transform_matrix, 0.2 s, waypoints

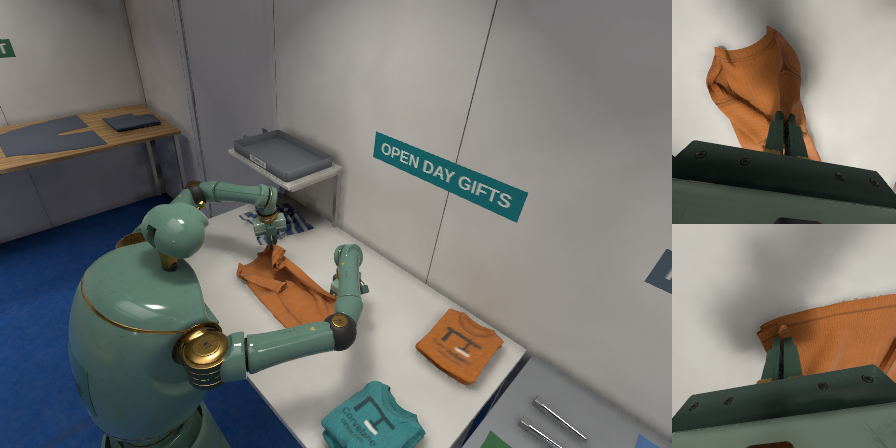R 634 -162 26, 0 -1 -100, -98 -19 0, 3. L 551 148 124, 8 -4 -100, 93 -37 9, 4. Base. Camera -35 -826 997, 56 61 -56, 76 -65 5
right matrix: 0.193 -0.981 -0.002 0.634 -0.981 -0.193 -0.006 -0.162 0.005 0.004 -1.000 0.026; gripper: 0.003
left matrix: 0.367 0.927 0.081 0.551 0.930 -0.365 -0.040 0.148 -0.007 0.090 -0.996 0.124; gripper: 0.004
base: 0.000 0.000 0.000

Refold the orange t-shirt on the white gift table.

right matrix: 0.203 -0.979 -0.004 0.602 -0.979 -0.203 0.001 -0.172 -0.002 0.004 -1.000 0.046; gripper: 0.000
left matrix: 0.317 0.945 0.080 0.528 0.948 -0.315 -0.037 0.140 -0.010 0.087 -0.996 0.089; gripper: 0.005
